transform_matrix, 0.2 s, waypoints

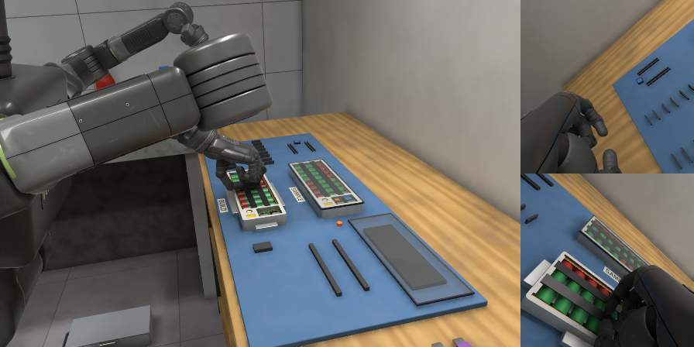R 443 86 30, 14 -4 -99, 99 -1 14, 1, tips 18 35 106, 19 57 108, 7 44 68, -10 41 61, -21 40 55. L 459 457 164, 0 0 -100, -100 4 0, 8, tips 17 -30 106, 18 -64 108, 7 -43 74, -9 -40 66, -22 -39 59. Base. Camera 330 -665 407, 17 90 -41, 98 -21 -5
right matrix: 0.018 0.990 0.137 0.443 0.999 -0.012 -0.045 0.086 -0.043 0.137 -0.990 0.030; gripper: 0.001; thumb: 0.018 0.035 0.106; index: 0.019 0.057 0.108; middle: 0.007 0.044 0.068; ring: -0.010 0.041 0.061; little: -0.021 0.040 0.055
left matrix: -0.038 -0.999 -0.004 0.459 -0.999 0.038 0.000 0.457 0.000 0.004 -1.000 0.164; gripper: 0.008; thumb: 0.017 -0.030 0.106; index: 0.018 -0.064 0.108; middle: 0.007 -0.043 0.074; ring: -0.009 -0.040 0.066; little: -0.022 -0.039 0.059
base: 0.000 0.000 0.000

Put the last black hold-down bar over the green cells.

right matrix: 0.018 0.990 0.137 0.442 0.999 -0.012 -0.045 0.086 -0.043 0.137 -0.990 0.029; gripper: 0.000; thumb: 0.017 0.037 0.105; index: 0.019 0.055 0.106; little: -0.020 0.040 0.055
left matrix: -0.038 -0.999 -0.005 0.458 -0.999 0.038 0.000 0.457 0.000 0.005 -1.000 0.164; thumb: 0.018 -0.030 0.106; index: 0.018 -0.063 0.108; middle: 0.007 -0.043 0.073; little: -0.021 -0.039 0.059
